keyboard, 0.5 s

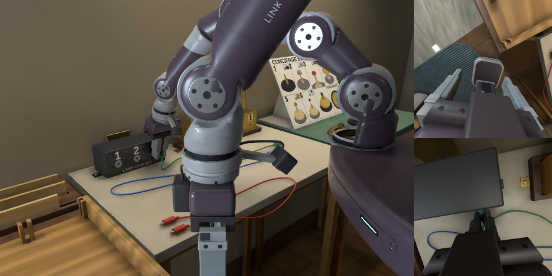R -149 389 943, -19 96 22, 76 1 65, 12. L 4 296 359, 0 100 0, 1 0 100, 94. Base. Camera 434, 0 34 94, 100 1 0

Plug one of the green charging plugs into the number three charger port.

R> f1 w1 x12
